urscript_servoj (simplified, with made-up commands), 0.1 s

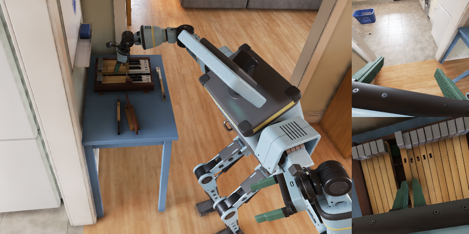R joints 109 96 -84 77 -85 62 -3, 425 -732 59, 33 -9 -94, -28 -96 -1, 11. L joints 31 68 70 134 -74 98 -2, 345 412 352, 76 -31 -57, -51 -83 -23, 110. Torso joints 298. Base. Camera 802 710 1095, -35 -64 -68, -91 42 8
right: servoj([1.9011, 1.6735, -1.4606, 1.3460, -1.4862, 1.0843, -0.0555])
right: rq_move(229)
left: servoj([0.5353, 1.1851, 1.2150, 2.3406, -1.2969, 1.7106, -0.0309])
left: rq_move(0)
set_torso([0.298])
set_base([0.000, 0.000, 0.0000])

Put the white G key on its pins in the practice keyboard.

right: servoj([1.8933, 1.6757, -1.4685, 1.3511, -1.4851, 1.0630, -0.0542])
right: rq_move(255)
